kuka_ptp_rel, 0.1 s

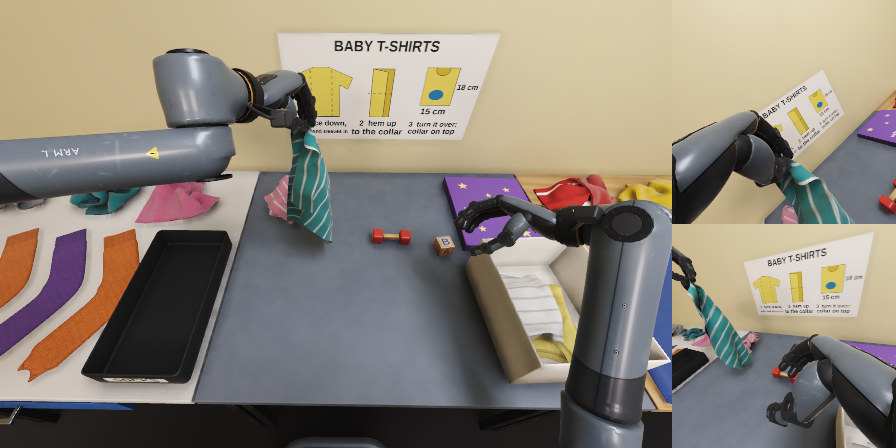R joints 1 15 22 129 64 -95 21, 475 -255 232, -7 70 -71, 100 9 0, 50, tips 16 14 123, 27 80 124, 6 80 125, -16 80 121. L joints 79 77 -75 128 37 -43 80, 599 56 389, 35 -27 -90, -86 29 -42, 0, tips 16 -46 120, 24 -57 124, 6 -58 124, -13 -52 121. Torso joints 685. Base. Head 0 49. Camera 128 0 658, 66 0 -75, 0 -100 0

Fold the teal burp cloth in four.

L: PTP_REL {A1 -0.42, A2 1.81, A3 0.53, A4 1.87, A5 0.88, A6 0.66, A7 0.07}
